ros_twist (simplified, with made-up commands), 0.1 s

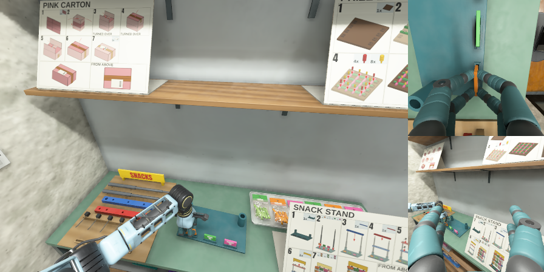R 331 -379 473, 74 67 -5, 67 -74 0, 112, tips 19 -66 131, 19 66 131, -19 66 131, -19 -66 131. L 488 222 59, 7 -8 -99, -99 -11 -6, 0, tips 19 7 131, 19 -9 131, -19 -8 131, -19 8 130. Base. Head 20 32. Camera 136 29 775, 80 29 -53, 34 -94 0

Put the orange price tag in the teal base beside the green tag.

right_twist: {linear: {x: 0.000, y: 0.000, z: 0.000}, angular: {x: 0.00, y: 0.00, z: 0.00}}
right_gripper: {position: 0.112}
right_thumb: {thumb_x: 0.000, thumb_y: 0.000, thumb_z: 0.000}
right_index: {index_x: 0.000, index_y: 0.000, index_z: 0.000}
right_middle: {middle_x: 0.000, middle_y: 0.000, middle_z: 0.000}
right_ring: {ring_x: 0.000, ring_y: 0.000, ring_z: 0.000}
left_twist: {linear: {x: -0.002, y: 0.000, z: -0.013}, angular: {x: 0.00, y: 0.00, z: 0.00}}
left_gripper: {position: 0.000}
left_thumb: {thumb_x: 0.000, thumb_y: 0.000, thumb_z: 0.000}
left_index: {index_x: 0.000, index_y: 0.000, index_z: 0.000}
left_middle: {middle_x: 0.000, middle_y: 0.000, middle_z: 0.000}
left_ring: {ring_x: 0.000, ring_y: 0.000, ring_z: 0.000}
cmd_vel: {linear: {x: 0.000, y: 0.000}, angular: {z: 0.00}}
head: {pan: 0.00, tilt: 0.00}
